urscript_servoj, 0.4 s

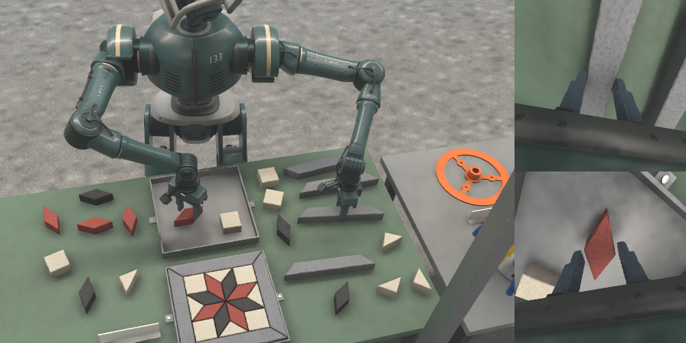R joints 91 16 -118 105 -96 63 -55, 371 -28 51, 0 0 -100, -57 -82 0, 47. L joints 51 81 -74 101 -100 69 -68, 374 453 43, 0 0 -100, -100 -2 0, 38. Torso joints 422. Base. Camera 1531 1 1584, -65 10 -76, 8 100 6
servoj([1.5957, 0.2735, -2.0529, 1.8322, -1.6749, 1.1073, -0.9554]) # right
rq_move(147) # right
servoj([0.8974, 1.4194, -1.2903, 1.7607, -1.7503, 1.2087, -1.1870]) # left
rq_move(168) # left
set_torso([0.422])
set_base([0.000, 0.000, 0.0000])

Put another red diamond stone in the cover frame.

servoj([1.6601, 0.3641, -2.0250, 1.9185, -1.6361, 1.1462, -0.8667]) # right
rq_move(122) # right
servoj([0.9622, 1.4596, -1.2245, 1.8387, -1.7084, 1.3346, -1.1630]) # left
rq_move(194) # left
